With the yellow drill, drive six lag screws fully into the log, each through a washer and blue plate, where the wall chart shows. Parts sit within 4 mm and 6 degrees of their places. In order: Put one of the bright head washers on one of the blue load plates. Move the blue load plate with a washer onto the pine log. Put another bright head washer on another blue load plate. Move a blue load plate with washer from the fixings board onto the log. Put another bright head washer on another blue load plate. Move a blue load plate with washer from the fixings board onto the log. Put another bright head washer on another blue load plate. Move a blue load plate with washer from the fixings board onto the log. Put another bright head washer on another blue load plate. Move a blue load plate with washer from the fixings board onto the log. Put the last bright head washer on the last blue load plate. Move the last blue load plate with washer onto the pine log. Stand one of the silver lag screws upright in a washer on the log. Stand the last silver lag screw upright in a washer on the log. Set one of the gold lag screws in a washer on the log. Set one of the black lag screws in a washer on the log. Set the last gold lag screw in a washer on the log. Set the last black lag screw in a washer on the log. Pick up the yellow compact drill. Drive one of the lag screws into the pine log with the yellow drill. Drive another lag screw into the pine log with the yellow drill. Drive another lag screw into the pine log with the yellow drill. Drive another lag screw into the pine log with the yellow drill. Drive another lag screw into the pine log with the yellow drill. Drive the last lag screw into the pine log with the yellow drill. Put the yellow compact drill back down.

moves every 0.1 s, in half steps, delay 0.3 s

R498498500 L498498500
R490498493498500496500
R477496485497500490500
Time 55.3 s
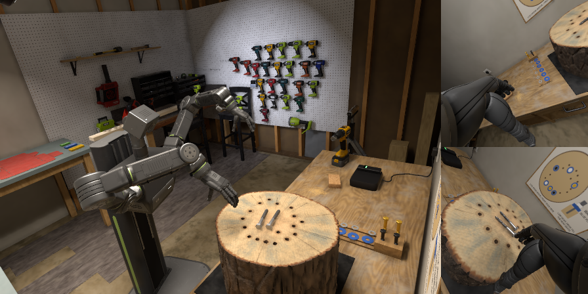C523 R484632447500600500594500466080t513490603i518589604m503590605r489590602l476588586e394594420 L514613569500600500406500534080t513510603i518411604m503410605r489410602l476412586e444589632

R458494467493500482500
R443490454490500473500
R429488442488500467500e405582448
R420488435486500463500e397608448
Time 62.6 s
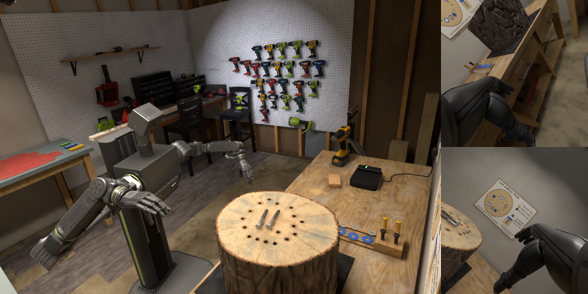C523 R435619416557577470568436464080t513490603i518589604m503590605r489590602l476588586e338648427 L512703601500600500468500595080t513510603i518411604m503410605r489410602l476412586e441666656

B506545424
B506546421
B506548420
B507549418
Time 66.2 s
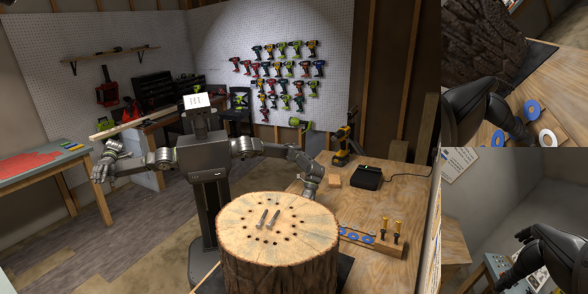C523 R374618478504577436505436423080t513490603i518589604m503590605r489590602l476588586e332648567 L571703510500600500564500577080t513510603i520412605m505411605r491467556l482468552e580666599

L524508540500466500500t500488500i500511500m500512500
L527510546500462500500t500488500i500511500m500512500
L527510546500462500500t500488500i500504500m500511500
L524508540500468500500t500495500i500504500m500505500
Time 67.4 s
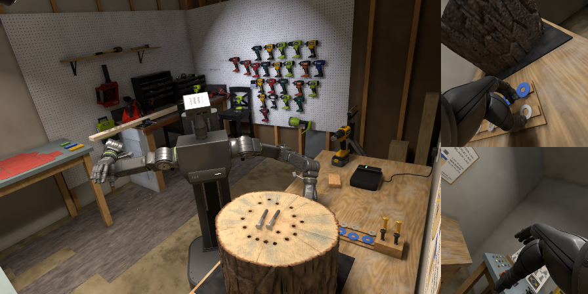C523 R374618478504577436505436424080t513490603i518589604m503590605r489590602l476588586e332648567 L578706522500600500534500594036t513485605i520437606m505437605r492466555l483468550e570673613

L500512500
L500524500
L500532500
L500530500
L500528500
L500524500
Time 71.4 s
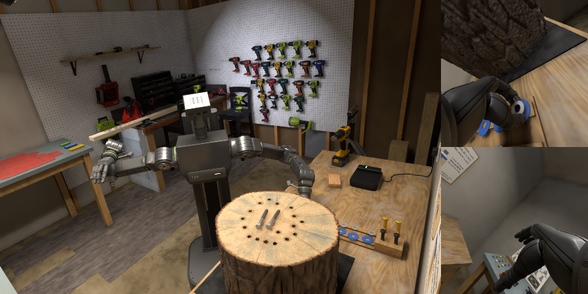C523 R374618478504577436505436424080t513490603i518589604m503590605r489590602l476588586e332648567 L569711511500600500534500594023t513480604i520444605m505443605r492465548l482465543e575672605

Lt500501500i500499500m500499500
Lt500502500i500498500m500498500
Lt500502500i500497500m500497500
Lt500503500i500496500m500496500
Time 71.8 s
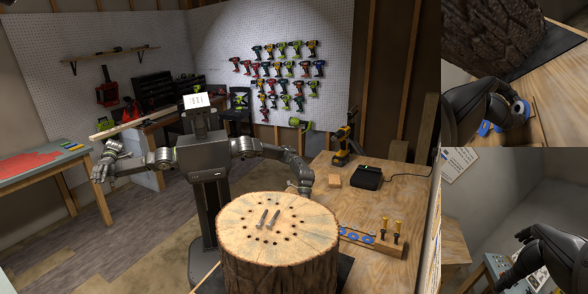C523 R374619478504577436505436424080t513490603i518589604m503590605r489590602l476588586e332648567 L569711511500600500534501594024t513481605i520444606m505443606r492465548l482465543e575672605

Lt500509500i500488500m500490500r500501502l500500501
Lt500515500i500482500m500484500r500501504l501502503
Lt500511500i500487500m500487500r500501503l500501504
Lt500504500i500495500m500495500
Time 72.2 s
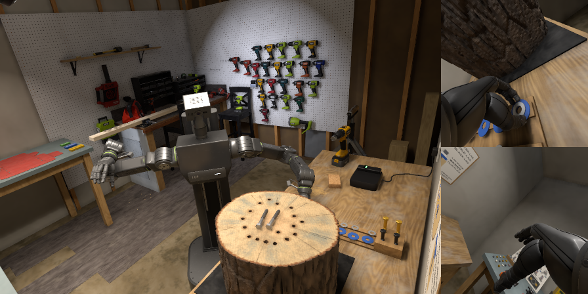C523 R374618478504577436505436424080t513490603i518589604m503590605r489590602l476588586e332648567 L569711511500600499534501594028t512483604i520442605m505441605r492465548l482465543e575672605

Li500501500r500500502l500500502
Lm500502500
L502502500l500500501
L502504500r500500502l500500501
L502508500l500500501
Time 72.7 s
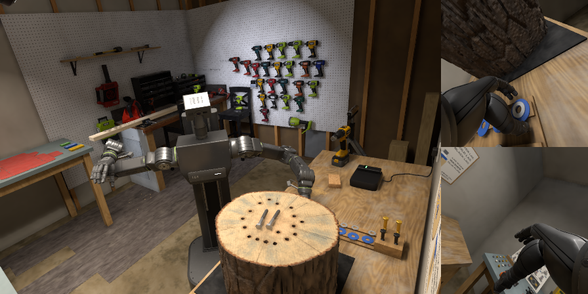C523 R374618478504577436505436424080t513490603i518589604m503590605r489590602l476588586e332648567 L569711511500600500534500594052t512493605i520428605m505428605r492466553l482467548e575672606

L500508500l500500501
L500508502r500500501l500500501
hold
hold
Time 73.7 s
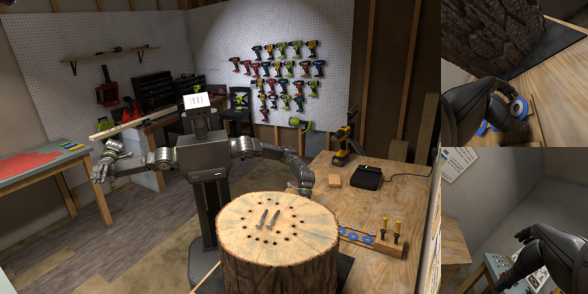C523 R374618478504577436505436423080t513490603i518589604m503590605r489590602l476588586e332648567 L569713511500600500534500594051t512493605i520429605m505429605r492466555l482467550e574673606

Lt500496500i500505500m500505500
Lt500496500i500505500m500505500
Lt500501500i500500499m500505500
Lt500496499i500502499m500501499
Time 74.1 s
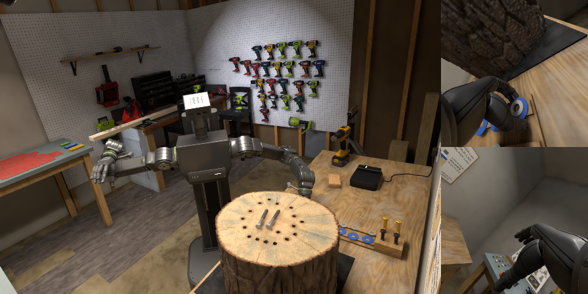C523 R374618478504577436505436423080t513490603i518589604m503590605r489590602l476588586e332648567 L569713511500600500534500594040t512488605i520435606m505435605r492466555l482467550e574673606

Lt501491499i500504499m500502499r500500498l501500498
Lt501490499
Lr499500498
Li499505500m500503499r499500498l500500498
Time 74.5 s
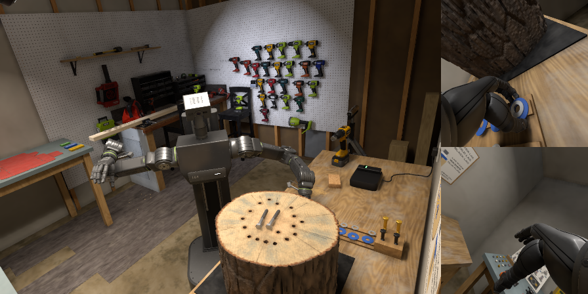C523 R374618478504577436505436423080t513490603i518589604m503590605r489590602l476588586e332648567 L569713511500600500534500594038t512489605i520437605m505438605r492466555l482467550e574673606

Lr500500498
Lr500500498l500500498
hold
Lr500500498l500499498
L500496500
L500478500
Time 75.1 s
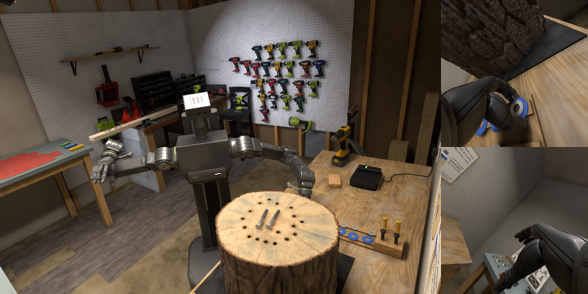C523 R374618478504577436505436423080t513490603i518589604m503590605r489590602l476588586e332648567 L569713511500600500534500594037t513487604i520437606m505437605r492466551l482467546e574673606

L500456500r500499499l500499499
L496426498
L492402496
L485382489
L479372485e538448462
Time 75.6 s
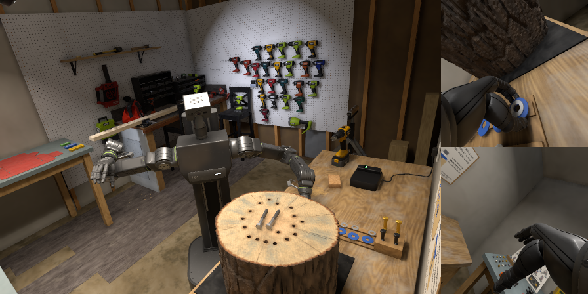C523 R374618478504577436505436423080t513490603i518589604m503590605r489590602l476588586e332648567 L569709511500600500534501594037t513487604i520437606m505437605r492465549l482465544e575672605

L475368480e545430459
L471366480
L469366480e538430442
L469366478500502500500e534426438
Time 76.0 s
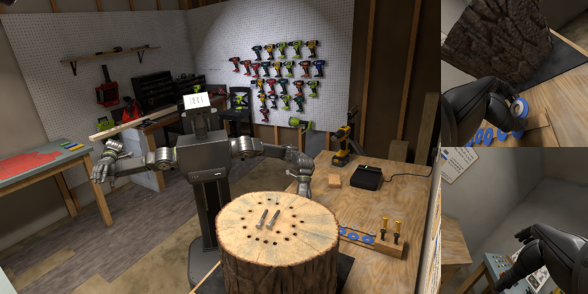C523 R374619478504577436505436424080t513490603i518589604m503590605r489590602l476588586e332648567 L567692509500600499534501594037t513487604i520437606m505437605r492465549l482465544e579668602

L466368474e530422430
L460372469e526412429
L446384459500502500500
L433398448500504500500
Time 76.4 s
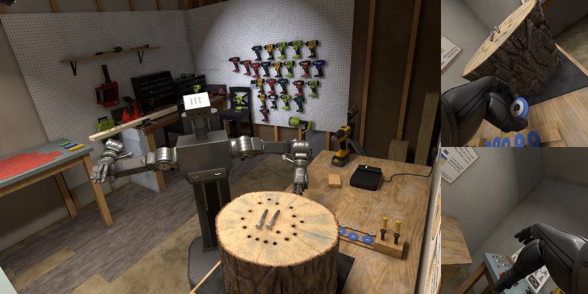C523 R374618478504577436505436424080t513490603i518589604m503590605r489590602l476588586e332648567 L563670505500600499534500594037t513487604i520437606m505437605r492465549l482465544e586656593

L416418437
L406440428500504502500
L399464422500504502500e484406405
L395486417e474406408
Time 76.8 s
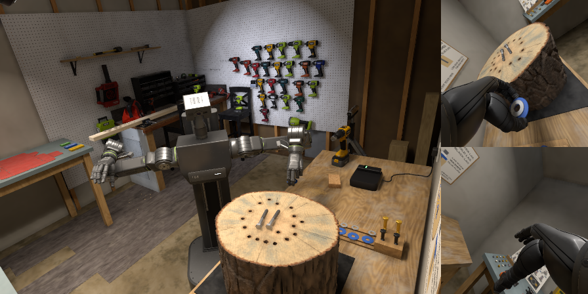C523 R374618478504577436505436424080t513490603i518589604m503590605r489590602l476588586e332648567 L553648497501600500535500594037t513487604i520437606m505437605r492465549l482465544e590637576

L393500415498504500500
L395510415
L395514415498504500500
L395516417
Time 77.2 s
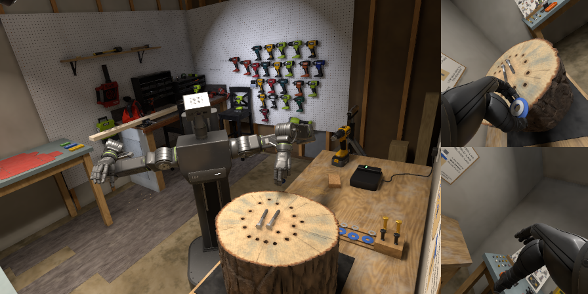C523 R374619478504577436505436423080t513490603i518589604m503590605r489590602l476588586e332648567 L537642483500600501537499593037t513487604i520437606m505437605r492465549l482465544e587621559

L399516422498504502500
L408514428
L427512441e442464436
L447510457496502502500
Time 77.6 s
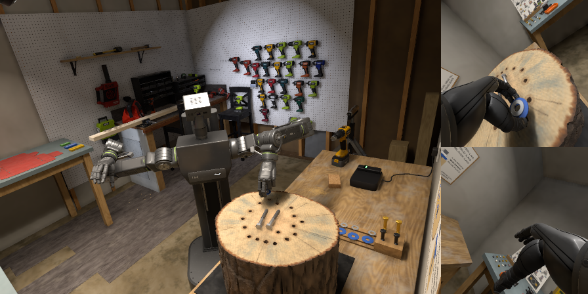C523 R374619478504577436505436423080t513490603i518589604m503590605r489590602l476588586e332648567 L519644469501600501539498592037t513487604i520437606m505437605r492465549l482465544e577610543

L470506474
hold
hold
hold
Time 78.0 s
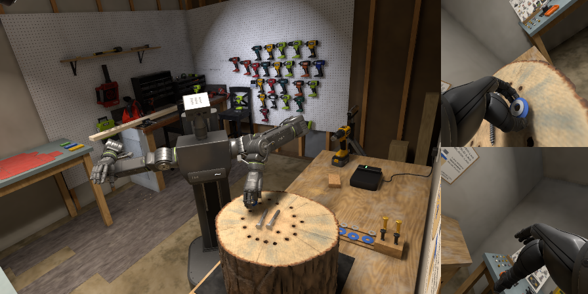C523 R374619478504577436505436423080t513490603i518589604m503590605r489590602l476588586e332648567 L507646459500600501541499591037t513487604i520437606m505437605r492465549l482465544e569605533

hold
hold
hold
hold
L504498502t500492499m500502500r500499499
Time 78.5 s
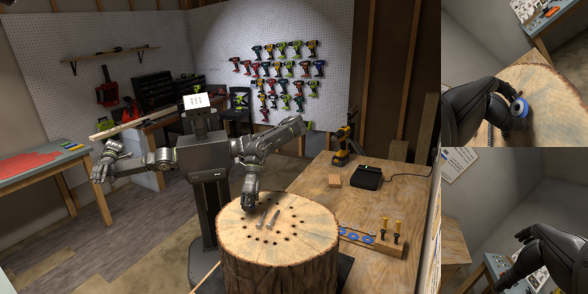C523 R374619478504577436505436423080t513490603i518589604m503590605r489590602l476588586e332648567 L506647458500600500541500591037t513487604i520437606m505437605r492465549l482465544e568605533

hold
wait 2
L502510504
L504522506
L504528506
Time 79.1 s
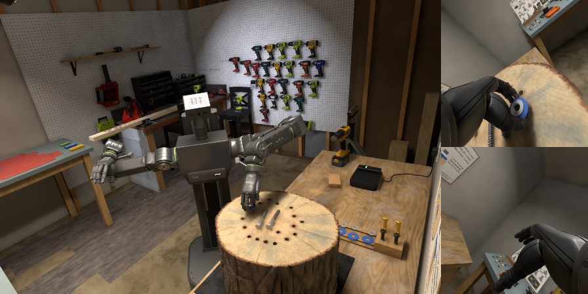C523 R374619478504577436505436423080t513490603i518589604m503590605r489590602l476588586e332648567 L507647458500600500541500591037t512487604i520437606m505437605r492464548l482465544e569605533

L506526504
hold
hold
hold
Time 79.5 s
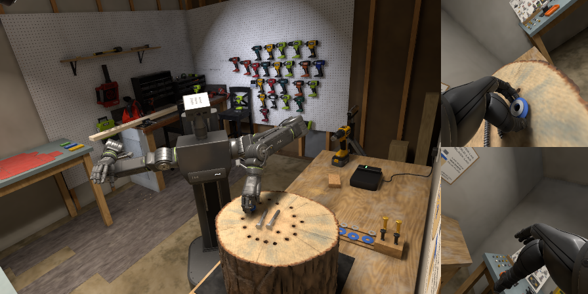C523 R374619478504577436505436423080t513490603i518589604m503590605r489590602l476588586e332648567 L507651458500600500541500591037t512487604i520437606m505437605r492464548l482465544e570606533

hold
Lt500496500i500503500m500502500
Lt501500500i500501500m500501500
Lt500501500i500499500m500499500
Lt500501500i500498500m500498500
Lt500502500i500497500m500497500
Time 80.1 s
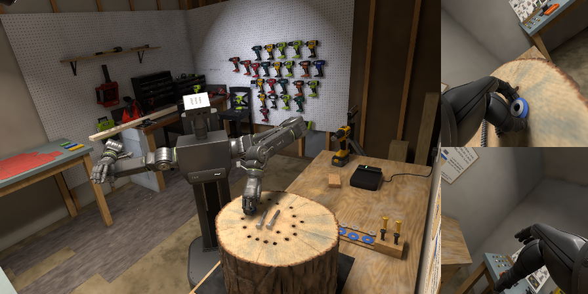C523 R374619478504577436505436423080t513490603i518589604m503590605r489590602l476588586e332648567 L507651458500600500541500591038t512487605i520437606m505437605r492464548l482465544e570606533

Lt500503500i500496500m500496500
Li500496500m500496500
L500500502
Li500498500m500498500
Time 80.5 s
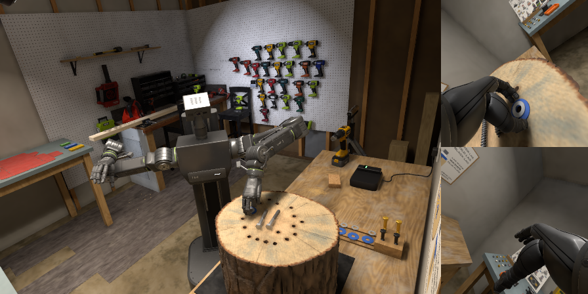C523 R374619478504577436505436423080t513490603i518589604m503590605r489590602l476588586e332648567 L507651458500600500541500591042t512489605i520434606m505434605r492464548l482465544e570606533

Li500498500m500498500
hold
Lm500499500
hold
Lt501499500r500502507l501502506
Lt501494500i500502500m500502500
Lt501489499i499505499m500505499r500501503l500501503
L502498502t501486498i499507499m500507499r500500498l500500498
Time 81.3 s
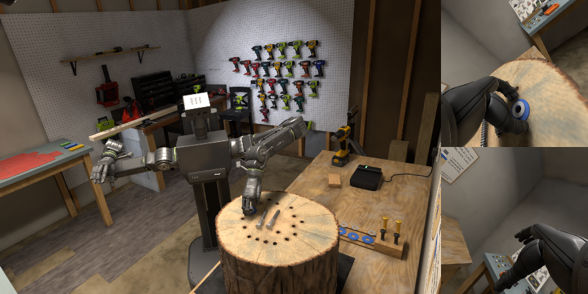C523 R374619478504577436505436423080t513490603i518589604m503590605r489590602l476588586e332648567 L507651458500600500541500591047t512491605i520431606m505431605r492464548l482465544e570606533

L502480502t502477495i499512498m500512497l500500498
L506460504t501482496i500510499m500510498r500500498l501500498
L523442517500502500500t500496500i500504500m500504500r500500498l501499498
L544436533500504500500t499516503i501493501m500493502r500500504l500500503
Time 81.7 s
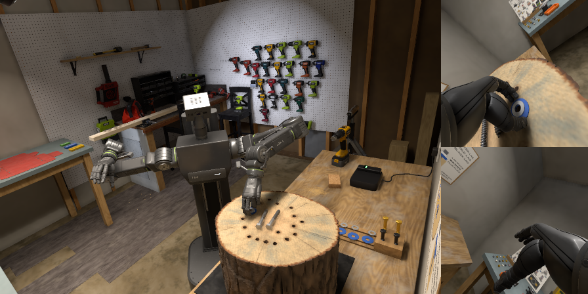C523 R374619478504577436505436423080t513490603i518589604m503590605r489590602l476588586e332648567 L507651458500600500541500591032t513481604i519436605m505436604r492466552l482467547e570606534

L573456551500506500500i501492501
L579480553500506500500
L558496538
L529500520l500500501
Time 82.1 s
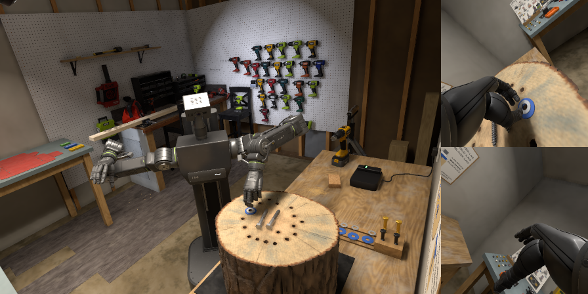C523 R373619478504577436505436423080t513490603i518589604m503590605r489590602l476588586e332648567 L511643461500600500542500591024t513477603i520439605m505440604r492466553l482467547e573605539

hold
hold
hold
hold
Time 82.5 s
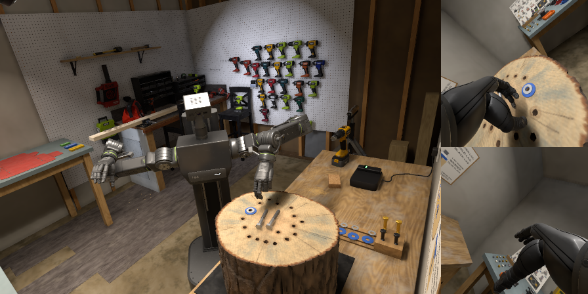C523 R374618478504577436505436424080t513490603i518589604m503590605r489590602l476588586e332648567 L520641467500600499544501590036t513485604i520436605m505436605r492466555l482467550e578609545

hold
Le491474509
Le485454517
Le477438523
Le470434524
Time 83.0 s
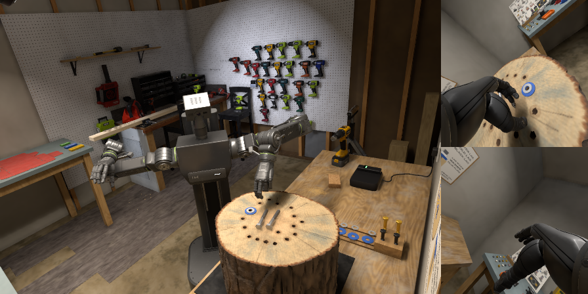C523 R374619478504577436505436423080t513490603i518589604m503590605r489590602l476588586e332648567 L520641467500600500544500590037t513485604i520436605m505436605r492466555l482467550e577608546

Le464430526
Le458430526
L508498504e462438526
L525500516e486466533
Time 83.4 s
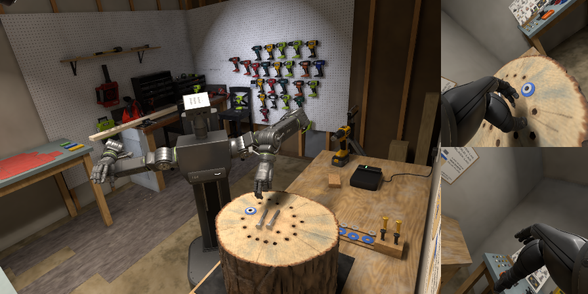C523 R374619478504577436505436423080t513490603i518589604m503590605r489590602l476588586e332648567 L520642467500600500544500590037t513485604i520436605m505436605r492466555l482467550e573597549

L546502531500498500500
L573506551500496500500
L594510564500494500500
L610512573
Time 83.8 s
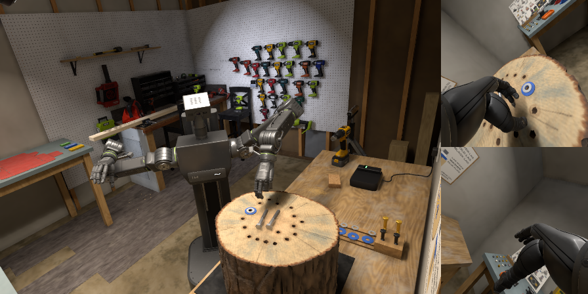C523 R373619478504577436505436423080t513490603i518589604m503590605r489590602l476588586e332648567 L522642468500600500544500590037t513485604i520436605m505436605r492466555l482467550e570591555

L616514577500494498500
L614512575
L606512573502494498500e552632567
L596512566e532604562
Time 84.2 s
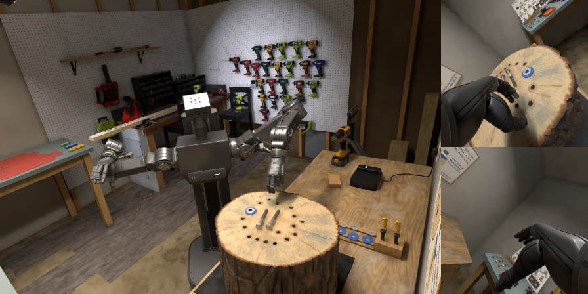C523 R374619478504577436505436424080t513490603i518589604m503590605r489590602l476588586e332648567 L537643479499600499541501591037t513485604i520436605m505436605r492466555l482467550e581603569

L586512561e508544569
L586512561504498496500e489492581
L596518570504496498500
L608528577502494498500
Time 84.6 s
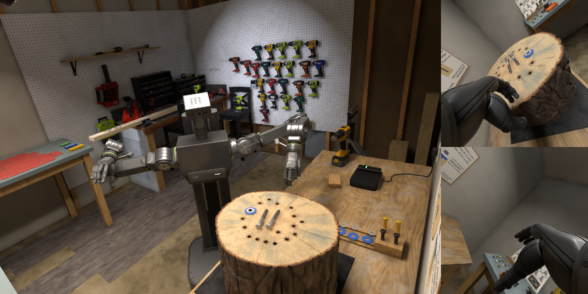C523 R374619478504577436505436424080t513490603i518589604m503590605r489590602l476588586e332648567 L553645489499600498538502592037t513485604i520436605m505436605r492466555l482467550e587620578

L612546577
L606566573500494498500
L592590562502494498500
L573610549
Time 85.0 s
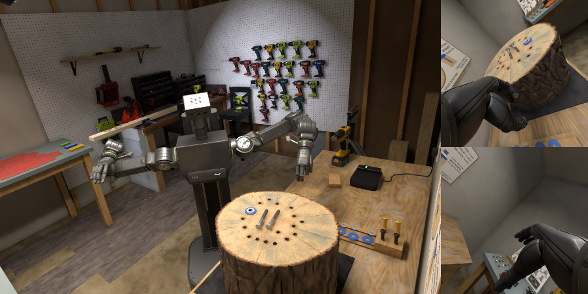C523 R374619478504577436505436423080t513490603i518589604m503590605r489590602l476588586e332648567 L570649501499600499537501593037t513485604i520436605m505436605r492466555l482467550e583617597

L552626535502496498500
L535634524
L521640517
L513640511
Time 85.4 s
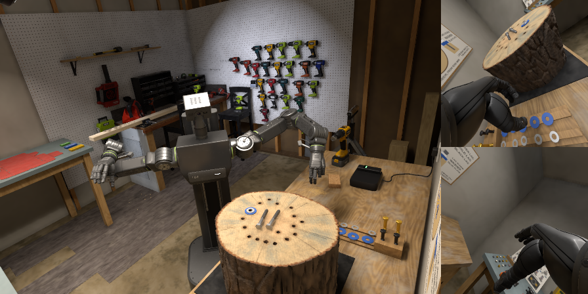C523 R374618478504577436505436424080t513490603i518589604m503590605r489590602l476588586e332648567 L585664511499600500535501594037t513485604i520436605m505436605r492466555l482467550e581619605

L509636509
L508624506
L506602506
L504576506
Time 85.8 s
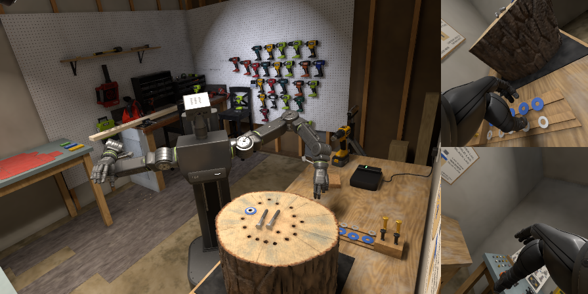C523 R374618478504577436505436423080t513490603i518589604m503590605r489590602l476588586e332648567 L588687514500600500534500594037t513485604i520436605m505436605r492466555l482467550e583623603

L502546504
hold
hold
hold
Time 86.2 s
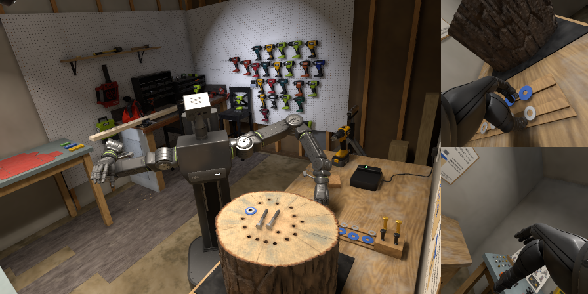C523 R374618478504577436505436423080t513490603i518589604m503590605r489590602l476588586e332648567 L589703514500600500534500594037t513485604i520436605m505436605r492466555l482467550e585626600

hold
hold
hold
L498498500
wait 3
L498512502
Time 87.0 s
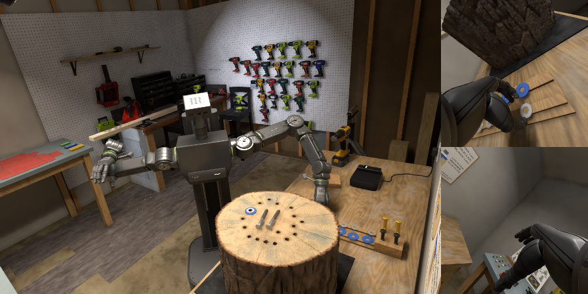C523 R374618478504577436505436423080t513490603i518589604m503590605r489590602l476588586e332648567 L589706514500600500534500594037t513485604i520436605m505436605r492466555l482467550e585627599

L496524502
L496530502
L498528502
L498526502
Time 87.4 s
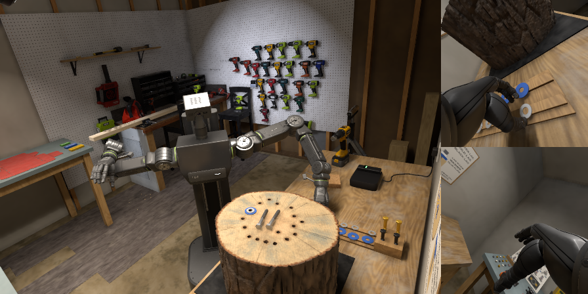C523 R374618478504577436505436424080t513490603i518589604m503590605r489590602l476588586e332648567 L589707514500600500534500594037t513485604i520436605m505436605r492466555l482467550e585627598

L498522502
L500514502
hold
hold
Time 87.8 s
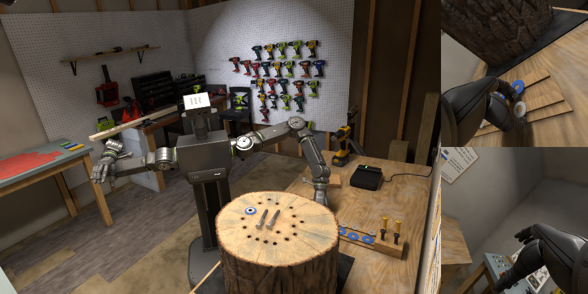C523 R374618478504577436505436423080t513490603i518589604m503590605r489590602l476588586e332648567 L589712514500600500534500594037t513485604i520436605m505436605r492466555l482467550e586629597

hold
Lt500497500i500502500m500502500
Lt500495500i500504500m500504500
Li500504500
Lt500496500i500504500m500504500
Lt500497500i500504500m500504500
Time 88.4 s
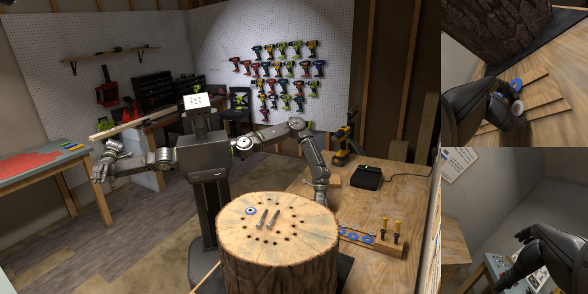C523 R374618478504577436505436423080t513490603i518589604m503590605r489590602l476588586e332648567 L589713515500600500534500594036t513485604i520436605m505436605r492466555l482467550e586629596

Lt500497500i500504500m500504500
Lt500497500i500504500m500504500
Lt500501500i500502500m500499500
Lt500497499m500502499l500500499
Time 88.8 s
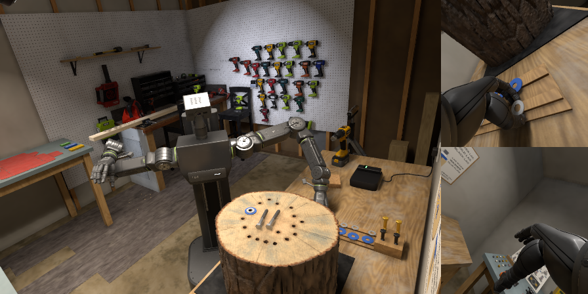C523 R374618478504577436505436423080t513490603i518589604m503590605r489590602l476588586e332648567 L589713515500600500534500594026t513480604i520442605m505441605r492466555l482467550e586629596

Lt500493499i499502500m500503499r500500498l500500498
Li499502499l501500498
Li499503499m500504499r500500497l501500498
Lt500494499i500504499m500505499l501500498
Lr500500498l500500498
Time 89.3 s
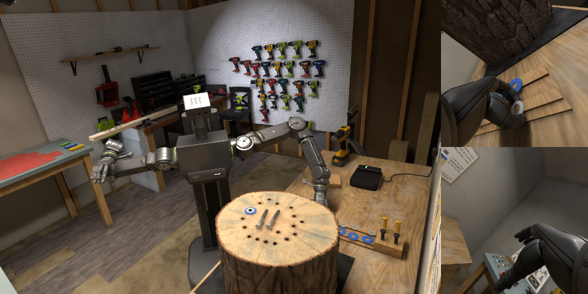C523 R374618478504577436505436423080t513490603i518589604m503590605r489590602l476588586e332648567 L589713515500600500534500594023t513478604i520443605m505442605r492466554l482467549e586629596

Lr500500498l500500498
Lr500500498l500500498
hold
L498490500t501493498r500499498l500499499
